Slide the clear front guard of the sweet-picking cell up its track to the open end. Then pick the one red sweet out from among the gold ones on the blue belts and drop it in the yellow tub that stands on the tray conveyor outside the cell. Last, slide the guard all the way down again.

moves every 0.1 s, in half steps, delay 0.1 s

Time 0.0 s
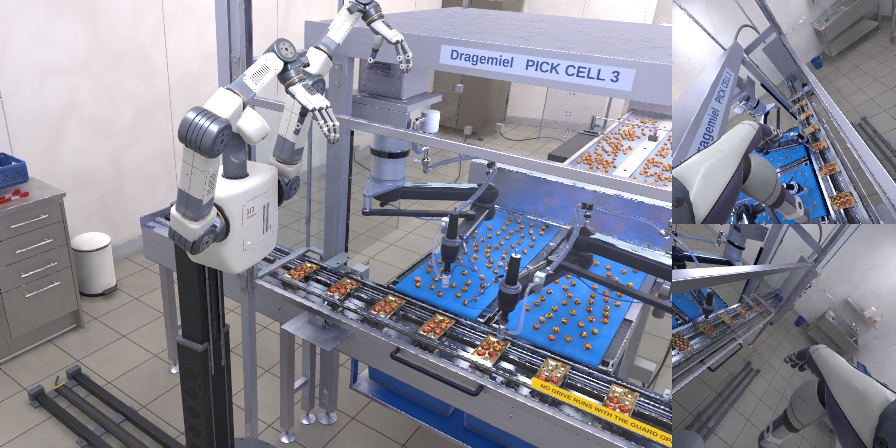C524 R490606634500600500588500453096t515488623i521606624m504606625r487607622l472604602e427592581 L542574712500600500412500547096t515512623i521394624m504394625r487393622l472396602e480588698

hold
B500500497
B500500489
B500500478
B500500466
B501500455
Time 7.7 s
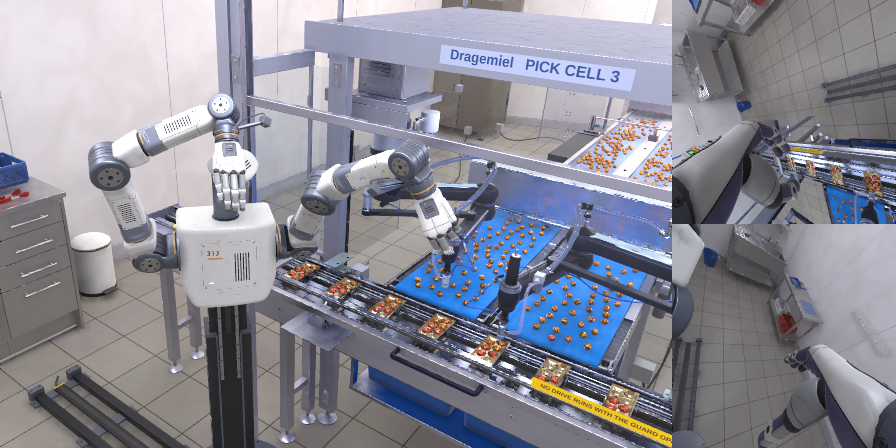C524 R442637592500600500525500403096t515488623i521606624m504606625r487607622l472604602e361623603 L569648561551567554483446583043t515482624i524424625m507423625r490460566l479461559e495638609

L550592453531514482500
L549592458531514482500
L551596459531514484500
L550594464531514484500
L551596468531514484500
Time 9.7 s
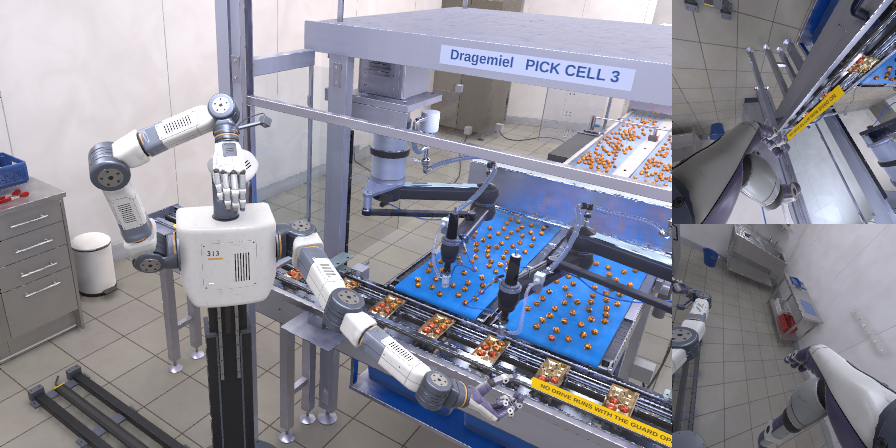C524 R443637592500600500525500403096t515488623i521606624m504606625r487607622l472604602e361623603 L621742544590463522460409509045t515483625i524423625m506423625r490460566l478461560e512714587

L538564519526526487500e506562521
L537560523526526487500e508560521
L535554522528526488500
L533548520526526489500
L531544520526526489500
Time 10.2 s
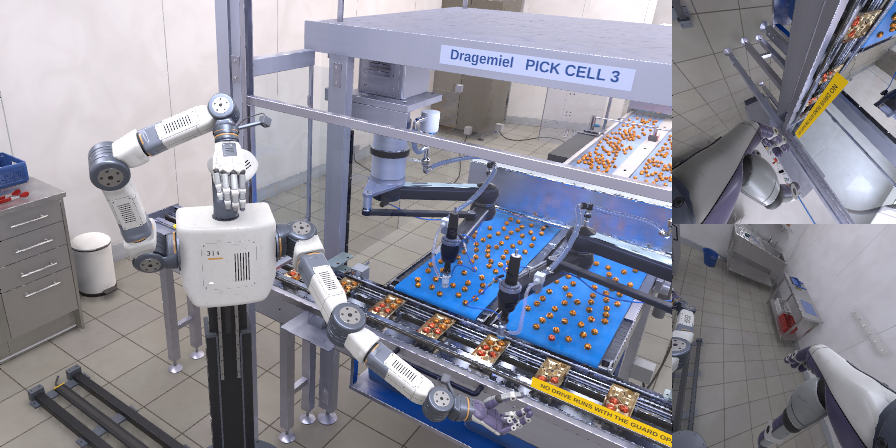C524 R443637592500600500525500403096t515488623i521606624m504606625r487607622l472604602e361623603 L630757548586451490450413497045t515483625i524423625m506423625r490460566l478461560e515730593

L529538521527526491500
L524530516525524493500
L514516509516514497500
hold
hold
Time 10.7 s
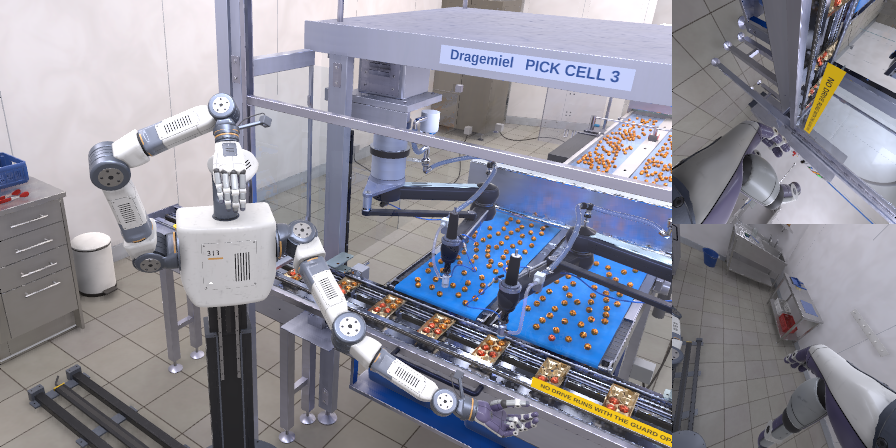C524 R443637593500600500525500403096t515488623i521606624m504606625r487607622l472604602e361623603 L636765551579449465443418491045t515483625i524423625m506423625r490460566l478461560e517742600

hold
hold
L502502502502502500500
L509510506511510496500
L517516513521520494500
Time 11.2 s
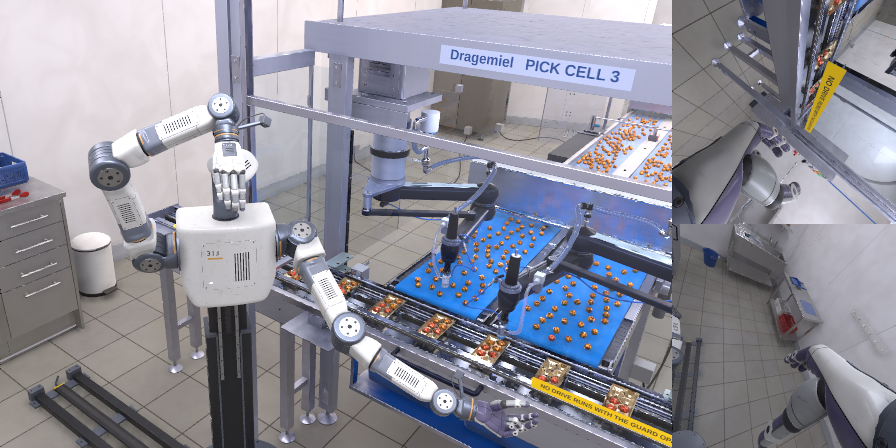C524 R442637592500600500525500403096t515488623i521606624m504606625r487607622l472604602e361623603 L636765551578450464443418491045t515483625i524423625m506423625r490460566l478461560e517742601

L519518515527526495500
L517514513530526496500
L514510511530524496500
L510506508530524496500
L507504507532522498500
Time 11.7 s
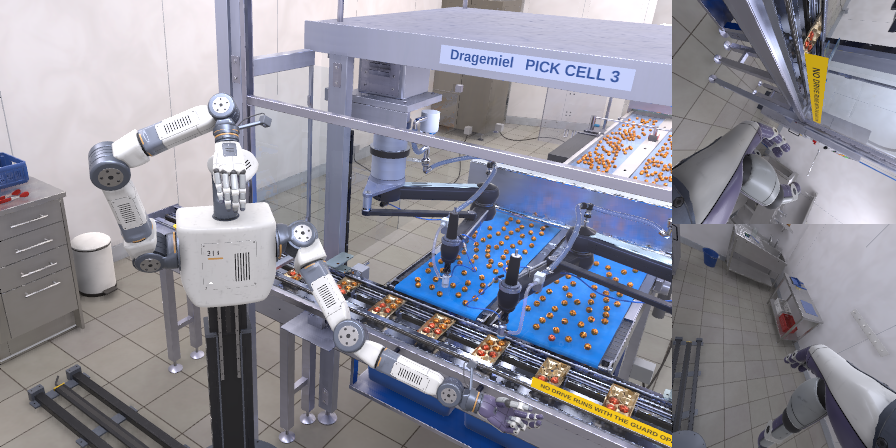C524 R443637592500600500525500403096t515488623i521606624m504606625r487607622l472604602e361623603 L640769553565459437437424484045t515483625i524423625m506423625r490460566l478461560e520753611

L505502505533520500500
L503498505534518497500
L501498504534516497500
L499496504536514499500
L497492505538514498500
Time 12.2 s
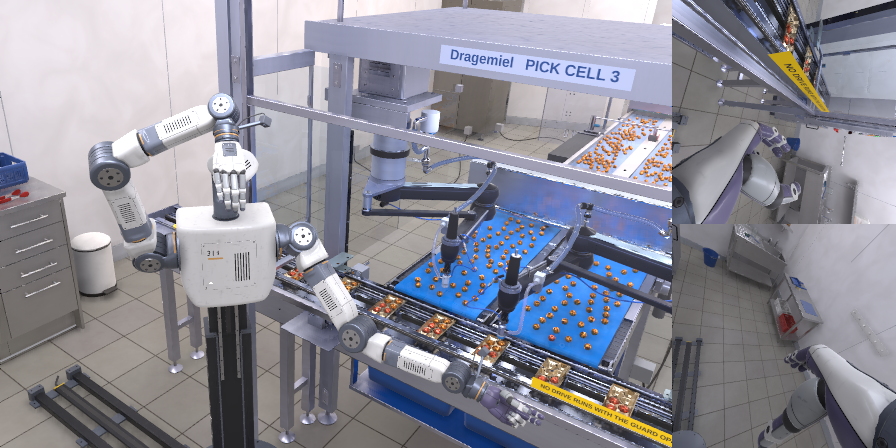C524 R443637593500600500525500403096t515488623i521606624m504606625r487607622l472604602e361623603 L640770553552483416432433471045t515483625i524423625m506423625r490460566l478461560e526760626

L495492505538510498500e518504531
L493492505538508497500
L491490508538504497500
L492488510536502497500
L490490510538500495500
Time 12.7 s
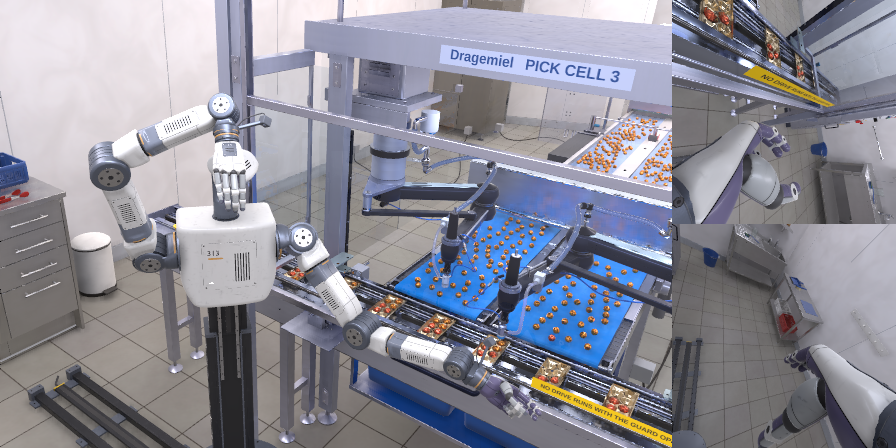C524 R443637593500600500525500403096t515488623i521606624m504606625r487607622l472604602e361623603 L638768555547512412428448454045t515483625i524423625m506423625r490460566l478461560e529761631

L488492511538500495500
L486494513538498495500
L487494515537494493500
L485496517537492493500
L483498518537492493500
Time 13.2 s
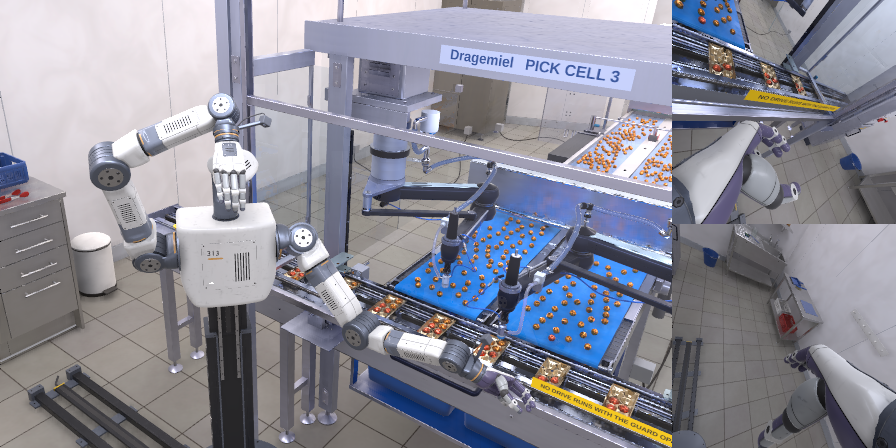C524 R443637593500600500525500403096t515488623i521606624m504606625r487607622l472604602e361623603 L635768559550536421427468439045t515483625i524423625m506423625r490460566l478461560e529761632

L482500520537492493500
L480502522535490491500e497506507
L480504524535490491500
L478504525535488491500
L476508525535488491500
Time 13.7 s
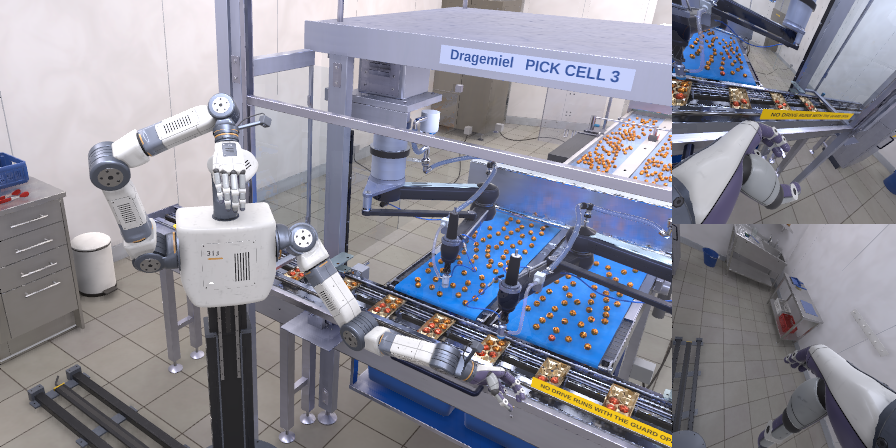C524 R443637593500600500525500403096t515488623i521606624m504606625r487607622l472604602e361623603 L630769566561556444432499426045t515483625i524423625m506423625r490460566l478461560e527763633

L473510528535488491500
L471512528535488491500
L469514531535486491500
L470518533535486491500
L468518533535486491500
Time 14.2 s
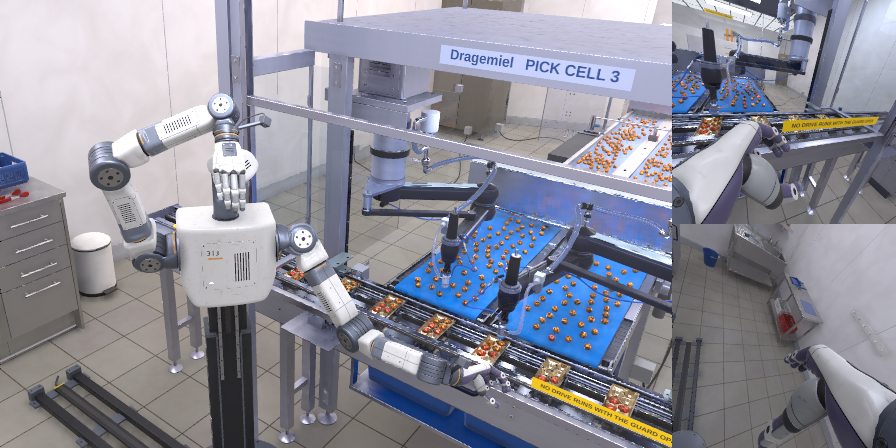C524 R442637592500600500525500403096t515488623i521606624m504606625r487607622l472604602e361623603 L622773575571564471442529423045t515483625i524423625m506423625r490460566l478461560e524766635

L466520533535486491500
L464520534535486491500
L462522536535488491500
L461526538535488491500
L459526539535486489500
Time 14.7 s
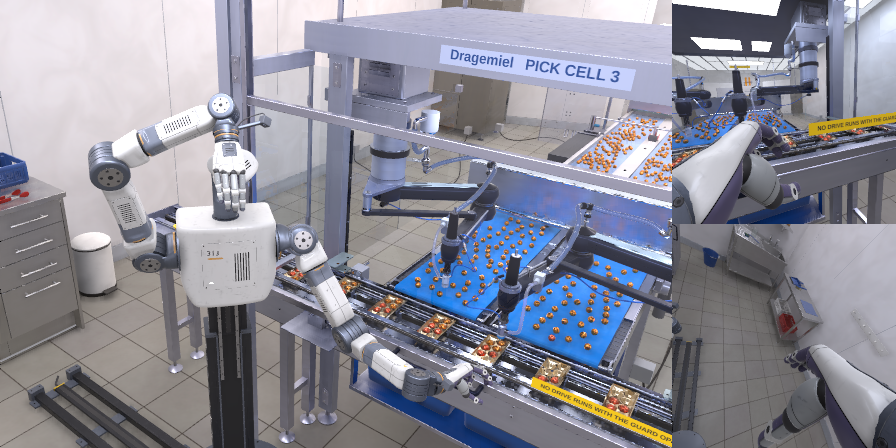C524 R442637592500600500525500403096t515488623i521606624m504606625r487607622l472604602e361623603 L614777585578563497454554430045t515483625i524423625m506423625r490460566l478461560e521770638

L457528539535486489500e491514524
L455528540535488489500
L453528542535488491500
L449530543535488491500
L447530543536488489500
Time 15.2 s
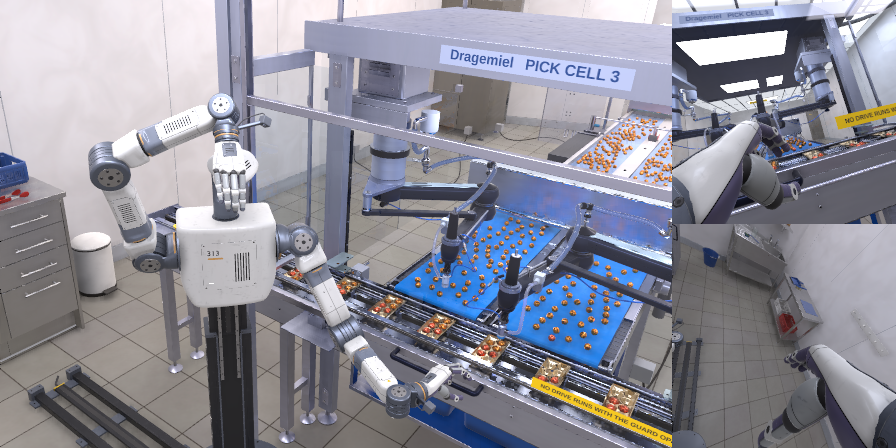C524 R443637592500600500525500403096t515488623i521606624m504606625r487607622l472604602e361623603 L601785598582550527469580449045t515483625i524423625m506423625r490460566l478461560e517775647

L445532543536488487500
L445532543534490487500e462520524
L452528538529492490500e453522520
L458522533525492491500e456520515
L468516525519494494500e469514510
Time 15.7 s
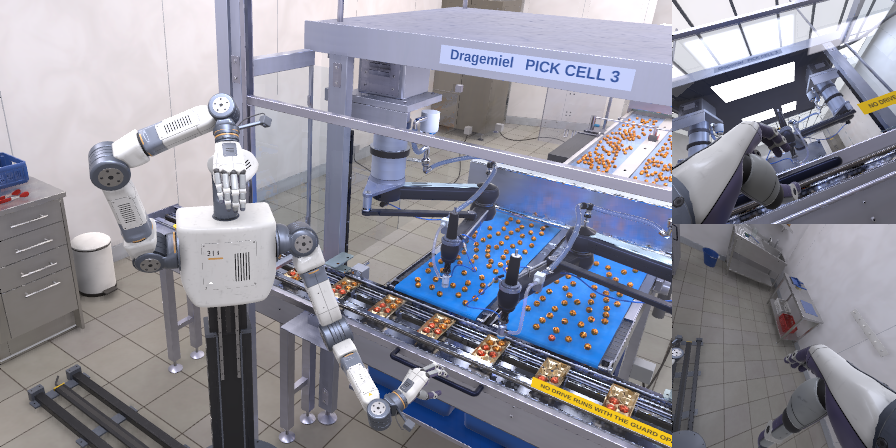C524 R442637592500600500525500403096t515488623i521606624m504606625r487607622l472604602e361623603 L588791609584531546481594472045t515483625i524423625m506423625r490460566l478461560e508780653

L477514519513496495500e477508509
L488508511507498496500e487504505
hold
hold
hold
L525506513t500493500i500505500m500505500
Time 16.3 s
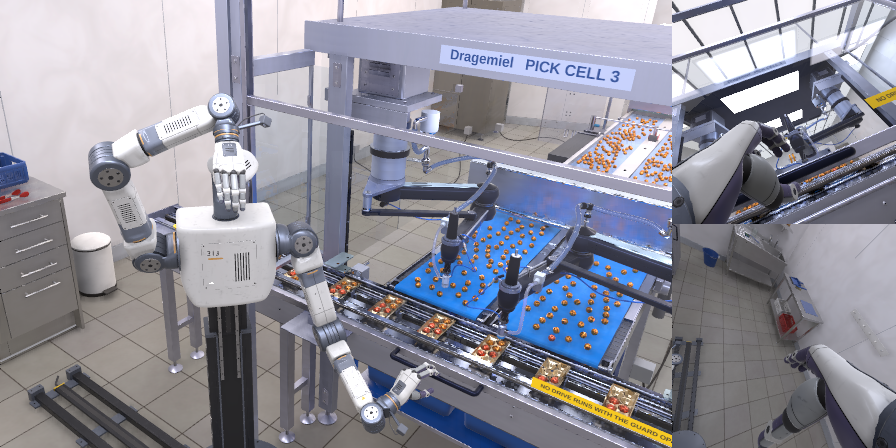C524 R443637592500600500525500403096t515488623i521606624m504606625r487607622l472604602e361623603 L585793612583525549484596478045t515483625i524423625m506423625r490460566l478461560e504781654

L547514529500500502500
L551516533t500493500m500505500
L542514524t500495500i500504500m500505500
L528508517t500495500i500504500m500505500
L516504509t500495500i500504500m500505500
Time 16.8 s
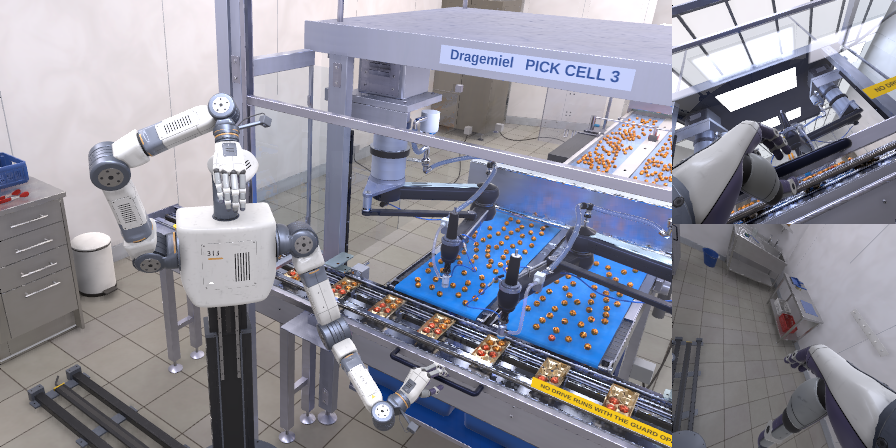C524 R443637593500600500525500403096t515488623i521606624m504606625r487607622l472604602e361623603 L594796618583526549483596478032t515476625i524429625m506429625r490460566l478461560e509780655

Lt500495500i500504500m500505500
Lt500495500i500504500m500505500
Lt500495500i500504500m500505500
L500498500t500495500i500505500m500505500
L500490500t500495500i500505500m500505500
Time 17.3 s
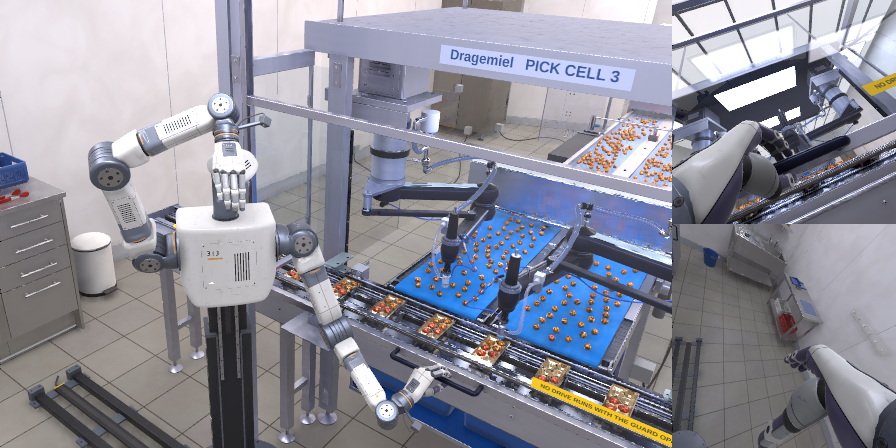C524 R442637592500600500525500403096t515488623i521606624m504606625r487607622l472604602e361623603 L596796619583526549483596478017t515468625i524435625m506437625r490460566l478461560e510779655

L500478500t500499500i500505500m500505500
L500456500t500499499i500505500
L500432502t501491498i500500499m501500500
L500404500t502476495i499502499m500502498r500499499l500500499
L498384500t504456490i499507497m500507496r500500497l501500497
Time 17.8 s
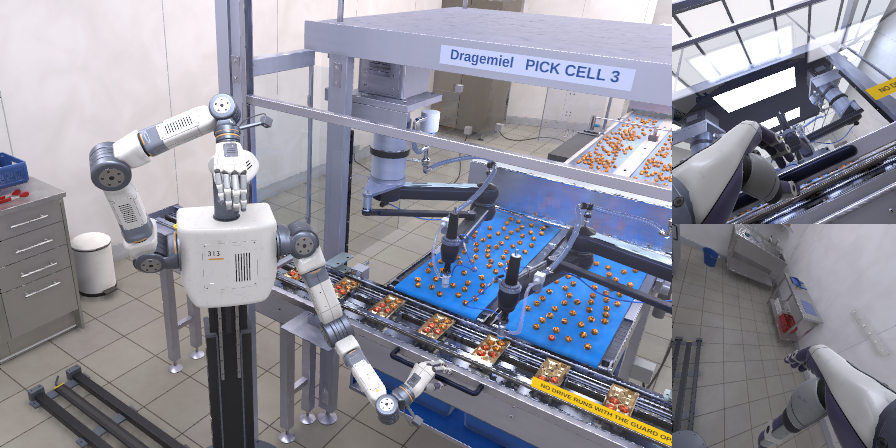C524 R444637592500600500525500403096t515488623i521606624m504606625r487607622l472604602e361623603 L596788619583527549482596478033t512490626i523442625m506443625r490460566l478461560e511780661

L496372501499500496500t507440482i498513495m499513493
L494368501t509438478i498513494m499512493r500500497l501499497
L498370502m499507496r500500497l501500498
L498378502t507455481i498509496m499508496r500500497l500500498
L500384502502500498500t506460482i498512494m499511494r500500497l500500498
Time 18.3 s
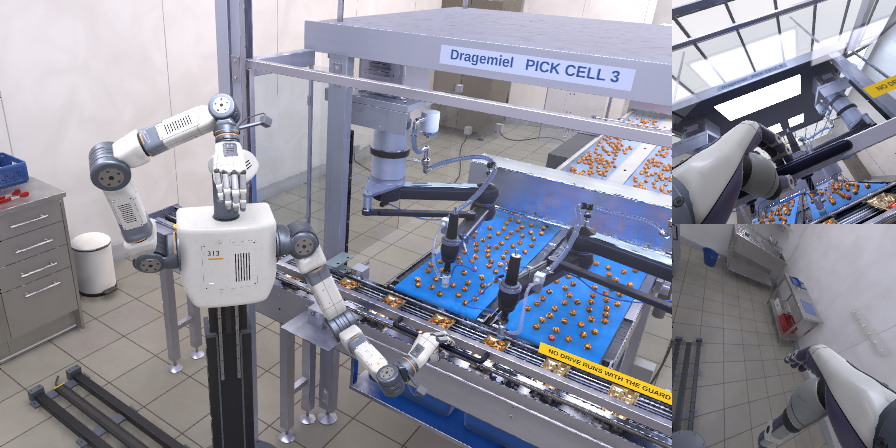C524 R443637592500600500525500403096t515488623i521606624m504606625r487607622l472604602e361623603 L596758619583526549483596478007t513470625i523446623m505449622r490460562l479460555e516777665

L498378500t505461483i497514494r500500497l500500498
L498374500t505461483i498512494m499510494l500499498
L500374500t506460483i498507497m498506496r500499497l500499498e539476482
L498376500502500498500t505463486i500506498m498504498e543474479
L500378500t505466487i499505498m498504498l500499499e542472475
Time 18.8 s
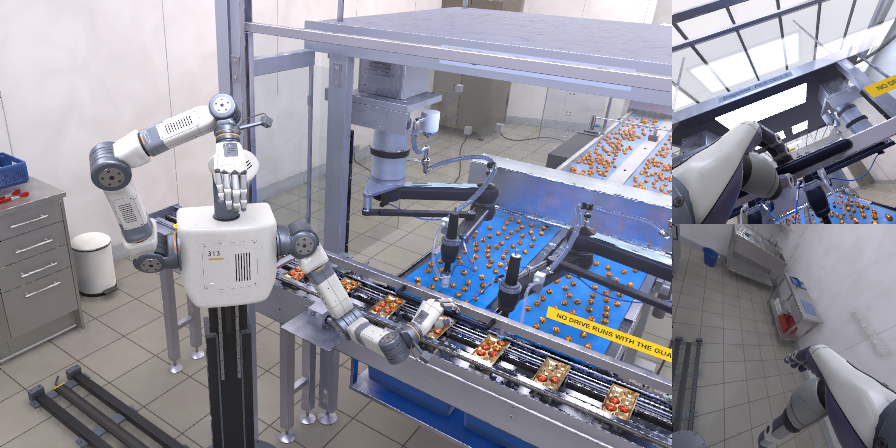C524 R443637592500600500525500403096t515488623i521606624m504606625r487607622l472604602e361623603 L596731619583525549484596479008t513471625i523447623m507450622r491460558l479460553e522774662

L500380502502500498500t504468488r499499499l500499499
L500380502t504469489
L500380502502500498500t504470489m500504497r499499499
L500380502r500498499e545458460
L500380502502502498500e547450460
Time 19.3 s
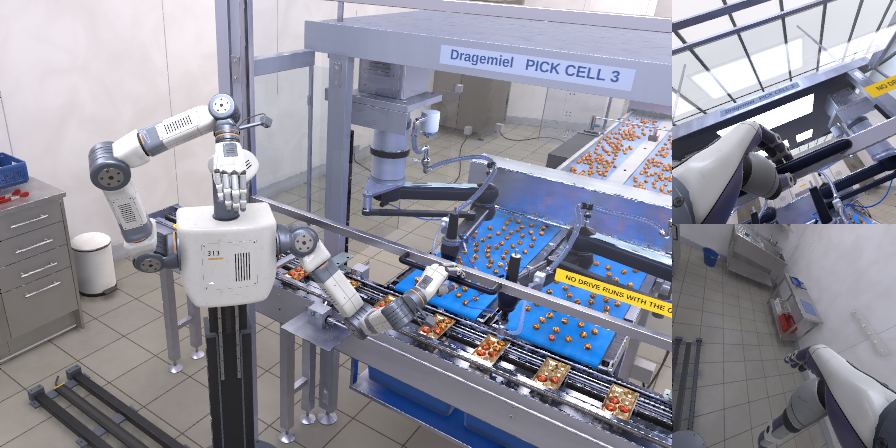C524 R443637592500600500525500403096t515488623i521606624m504606625r487607622l472604602e361622603 L596702619583524550485597480008t513471625i523446623m506449622r490459556l478458551e532766653

L500380502t504468488m500505497e544448457
L500380502502500498500t504466487i499508497e542444453
L502380502502500498500t504465487m499506497e539438451
L502380502e535434450
L502380502502502498500e534428455
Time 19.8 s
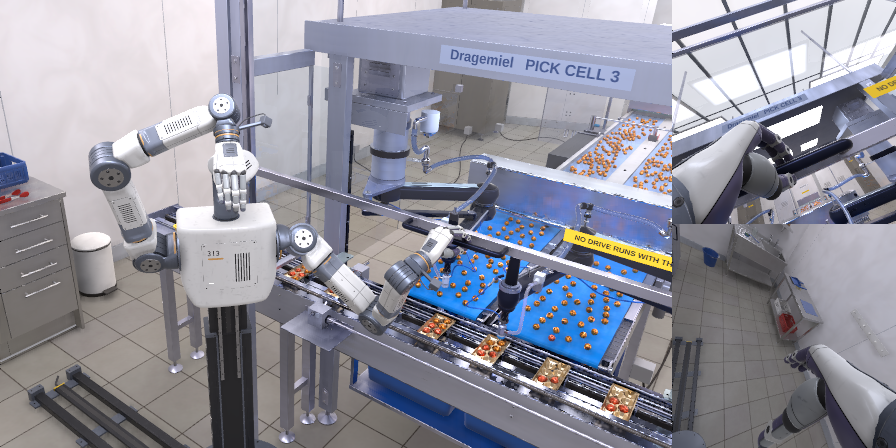C524 R443637592500600500525500403096t515488623i521606624m504606625r487607622l472604602e361623603 L596673619584522550486597481008t513470625i523446623m506449622r490457556l478458551e542752640

L502380502504502497500t504467487
L502380502
L503380504
L502380502t504468488i498507497m500504497
L502382502504502497500
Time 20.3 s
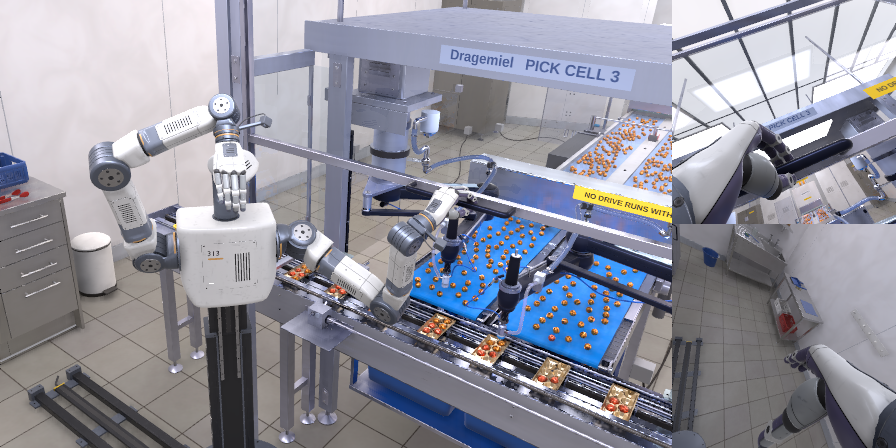C524 R443637592500600500525500403096t515488623i521606624m504606625r487607622l472604602e361623603 L596641619584521551487597482008t513470625i523446623m505449622r490457556l478458551e549727624

L503382504e508412470
L503394504t504467487i499508496m500505497
L503406504502500498500t504466487i499509496m500506497
L505428503t504466486i499510495m500507496
L505444503t504464485i498512494m500509495
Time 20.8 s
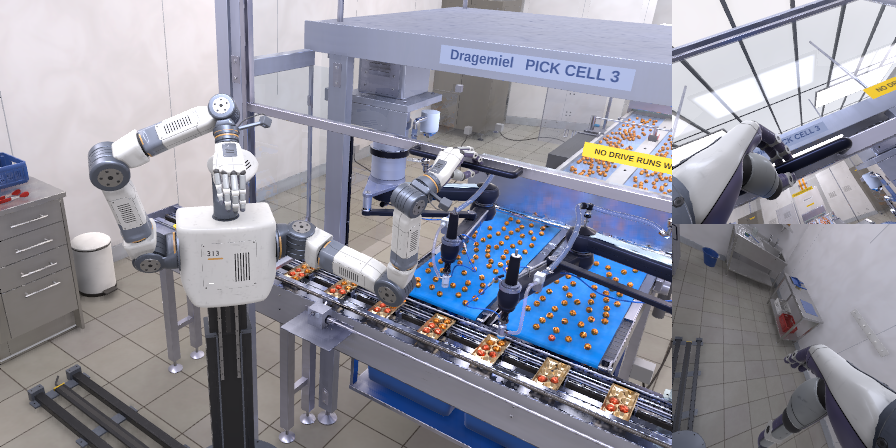C524 R443637592500600500525500403096t515488623i521606624m504606625r487607622l472604602e361622603 L596617619584520551487598483007t514469625i522445623m505449622r490457556l478458551e549710617

L505460503502502500500i498513494
L504472501
L502480502t506461483i499509497m500507496
Lm500505497
Lt506459484i499505498m500503498
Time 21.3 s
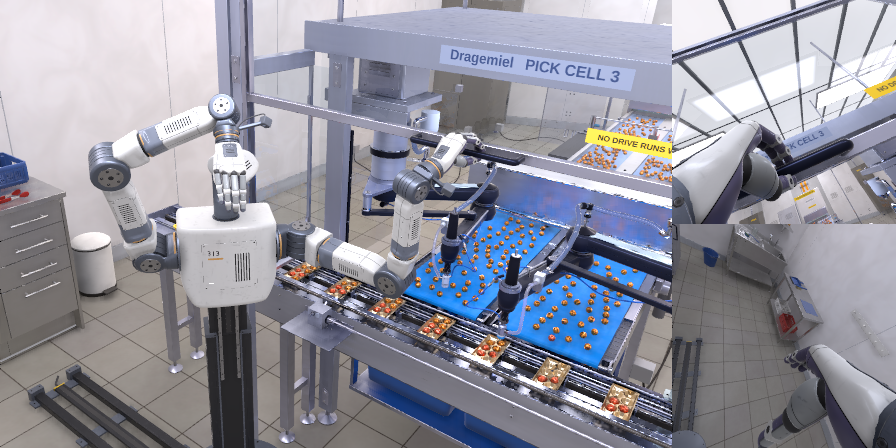C524 R443637592500600500525500403096t515488623i521606624m504606625r487607622l472604602e361623603 L597609619584520551487598484007t513472625i523449622m506452621r490457556l478458551e548703615

Lt505461485
R496500503t500505501i500495501m500494500r500494500l500496502 L502492502t504471491i499503499m499502499
R499502494507500495500t500512501i500488501m500488500r500488500l500491505 L502494502t501490498i500501500m500501500
R501504484516500489500i500486501m500488500r500488500l500492504 L502498502t500501500i500499500m500499500
R504508471526500485500t500513500i500489500m500488500r500488500l500494503 L502500502t500503500i500497500m501497500
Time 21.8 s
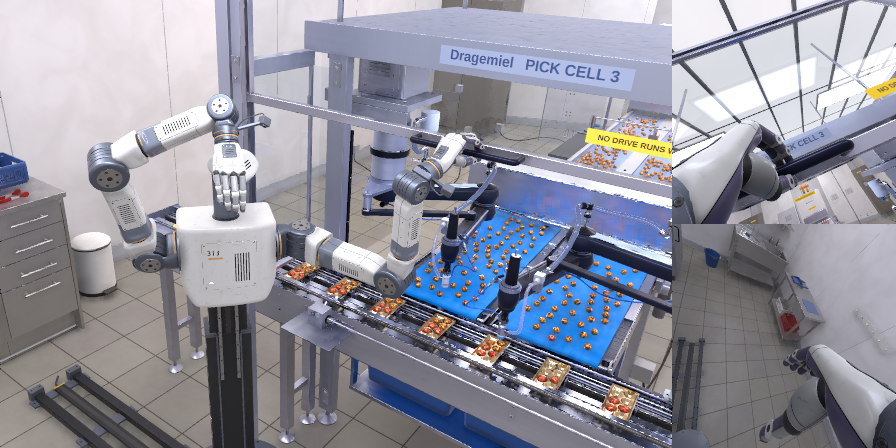C524 R443637591502600503525503403086t515496624i521596626m504598625r488598622l472598605e361623602 L596609619584518551488598484009t514474626i523449623m506452622r490457556l478458551e548703615

R507512462531498482500t500512500i500489500m500488500r500488500l501492503 L504506499t499504499i500495500m501494500
R508512460531498480500t500513500i500489500m500488500r500488500l501492502 L503508495t500512498i501481502m501479502r500502504l501502502
R508512458532500477500t500512500i500489500m500488500r500488500l500490502 L503510493i501480502m500477503r500501504l501502506
R506512460533500479500t500509500i500497500m500498500r500495500l500492500 L501508494t501506500i501483502m499481503r500502507l500501504
R507514462533500479500t500502500i500496500m500496500r500496500l500496500 L497508495t501500500m499490502r500500504l500501503
